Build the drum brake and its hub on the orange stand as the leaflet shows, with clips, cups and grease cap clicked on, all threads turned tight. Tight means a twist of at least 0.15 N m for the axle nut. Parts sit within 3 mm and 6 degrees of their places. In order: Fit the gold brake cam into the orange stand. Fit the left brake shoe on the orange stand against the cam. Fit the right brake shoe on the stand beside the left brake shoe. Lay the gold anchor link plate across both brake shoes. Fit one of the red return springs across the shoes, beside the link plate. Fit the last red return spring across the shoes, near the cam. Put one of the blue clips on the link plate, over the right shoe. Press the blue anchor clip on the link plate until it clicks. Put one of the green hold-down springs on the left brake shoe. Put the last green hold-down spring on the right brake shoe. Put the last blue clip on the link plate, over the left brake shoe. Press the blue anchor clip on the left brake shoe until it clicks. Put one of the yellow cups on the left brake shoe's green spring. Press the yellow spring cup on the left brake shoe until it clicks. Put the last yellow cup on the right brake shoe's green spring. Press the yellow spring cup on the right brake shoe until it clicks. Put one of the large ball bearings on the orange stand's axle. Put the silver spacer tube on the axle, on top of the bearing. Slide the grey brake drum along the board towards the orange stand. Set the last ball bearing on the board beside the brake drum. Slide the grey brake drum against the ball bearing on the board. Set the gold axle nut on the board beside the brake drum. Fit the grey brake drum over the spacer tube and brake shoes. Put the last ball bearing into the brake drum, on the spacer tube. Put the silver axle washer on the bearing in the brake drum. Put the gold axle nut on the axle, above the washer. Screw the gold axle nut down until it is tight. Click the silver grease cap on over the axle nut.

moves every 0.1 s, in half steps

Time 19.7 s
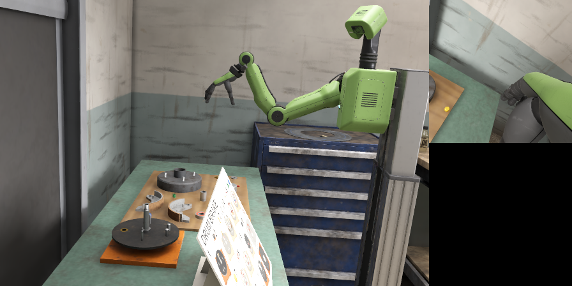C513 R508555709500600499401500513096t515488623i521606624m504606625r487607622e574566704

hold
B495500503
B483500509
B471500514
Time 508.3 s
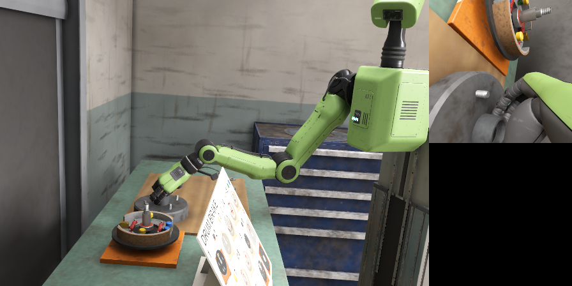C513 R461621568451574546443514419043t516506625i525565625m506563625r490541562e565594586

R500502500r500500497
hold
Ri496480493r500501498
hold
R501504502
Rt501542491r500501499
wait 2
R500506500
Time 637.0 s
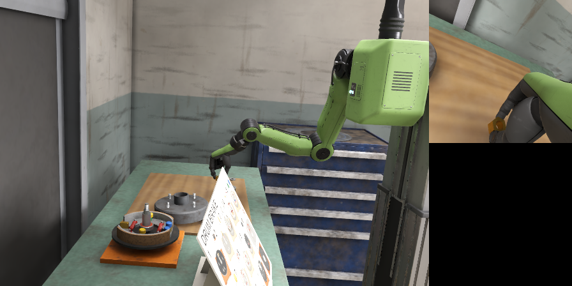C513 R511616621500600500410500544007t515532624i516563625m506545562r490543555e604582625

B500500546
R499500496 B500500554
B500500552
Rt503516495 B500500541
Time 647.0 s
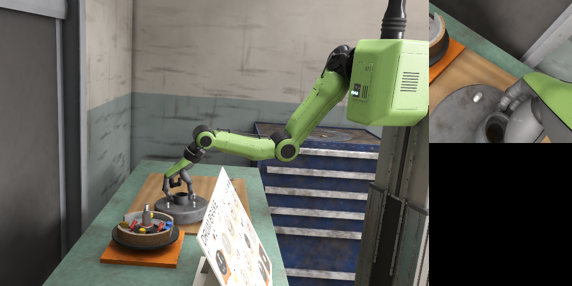C513 R476621571516599497402516510042t515508624i524565625m506565625r490540563e563576591

Rt502534494i498483495m499483493r500500497
Rt501530495i498485496m500485494r500500497
Rr500500497
Rr500501497
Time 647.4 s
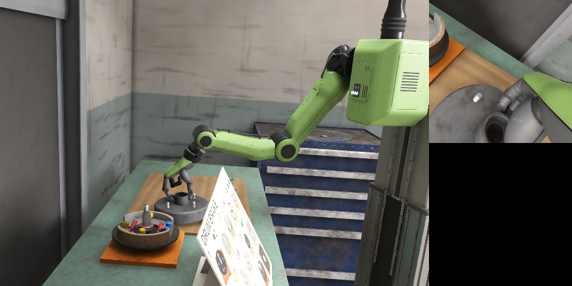C513 R476621571516599497402516510042t516508625i525565625m506565625r490541560e563576591

Rt501535493i497484494m500483493r500501497
Rt502538492i497482494m500482492
Rt502542490i496480493m499480491r500501499
Rr500501499
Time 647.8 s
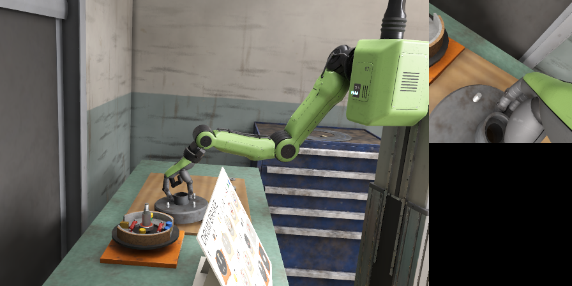C513 R476621571516599497402516510042t515508625i524565625m506565625r490542556e563576591

Rr500501499
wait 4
Rt503538492i498481494m501482492r500501500
Rt502530495i499485495m501485494
Rt501530495
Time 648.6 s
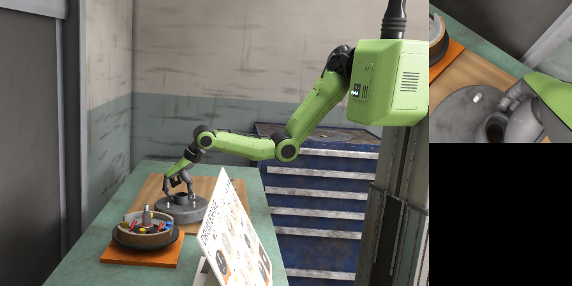C513 R476621571515599497402516510042t516508625i524565626m507565626r490543556e564576591

Rt500532494i498484494
Rt501537493i497483494m499483493
Rt501540491i497481493m499481491
Rt502542490i497480493m499480491
hold
R501500497
hold
R502500495
R502500493
hold
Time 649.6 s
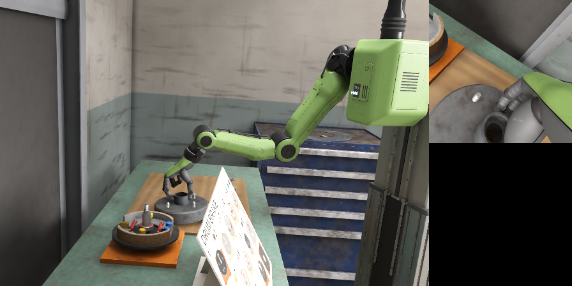C513 R476621572515599497402516510042t517508624i526565625m508565626r490544556e564576591

hold
R502498493499500498500
R502496493500502496500
R502492493
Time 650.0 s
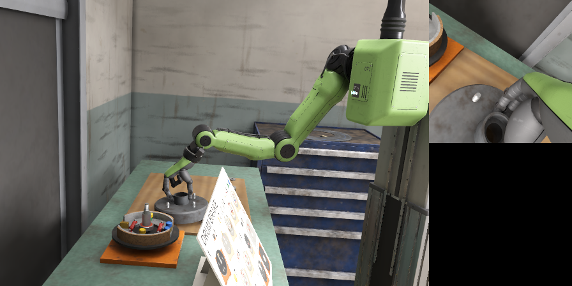C513 R476620571517599496402517511042t516508624i526565626m508565626r490544556e563576591

R502490495500502496500
R500490496500502494500
R500488496
R500486496502500493500
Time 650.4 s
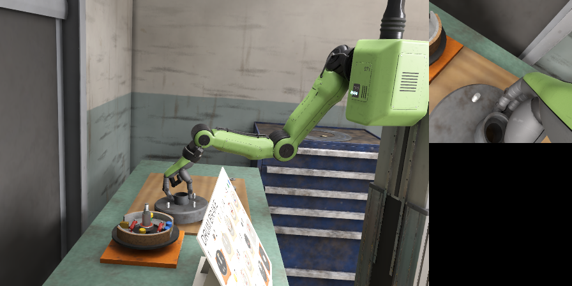C513 R476620572518598496403519512042t516508624i526565626m508566626r490544556e562575591

R499486496502500493500
R499486496502498493500
R501486497502498493500
R501486497t505541490i495479492m497478489
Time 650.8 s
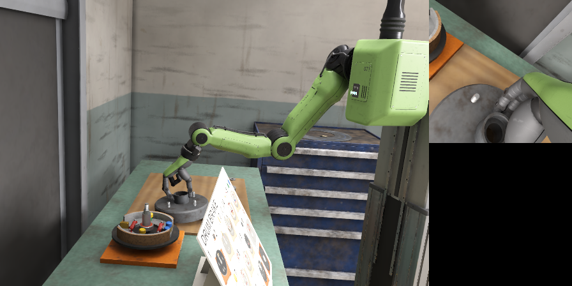C513 R476620572522598498403522512042t514509624i526565626m508566627r490544556e561574590

R501486497502500495500
hold
hold
hold
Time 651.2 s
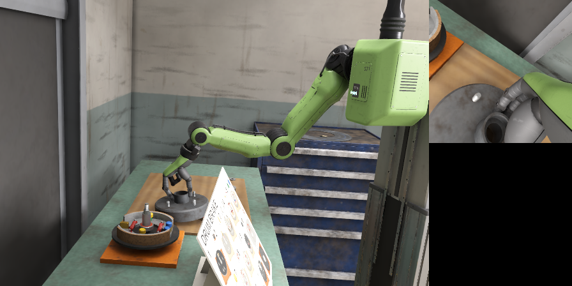C513 R476619573523597499403523511042t515509624i525566626m506566626r490544556e560574590

R503490497501494497500
R505490496504490499500
R506490498504490499500
R506490500504492499500
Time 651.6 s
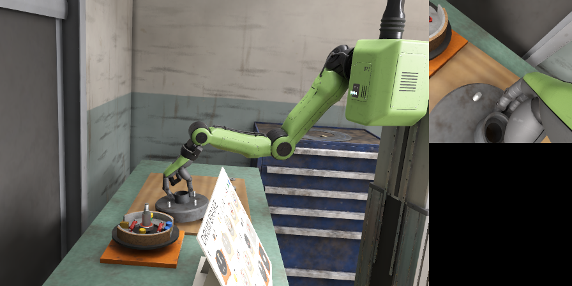C513 R477619573523597502403523506042t516509624i525566626m506566626r490544556e560574590

R509488505
R511488511502502499500
R512490515502506499500
R510480515501508497500i495477491
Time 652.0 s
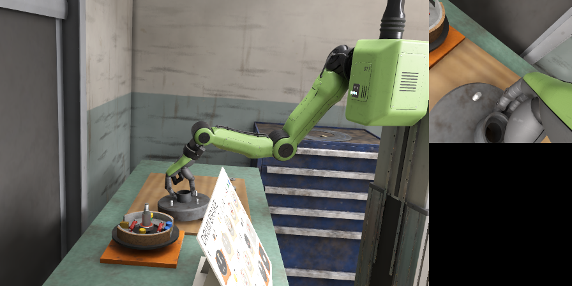C513 R479619576522597504403522508042t516509624i525566626m506565626r490544556e562575592

R508480516501508497500
R508484514501508497500
R509488512501508497500
R506486509499508498500
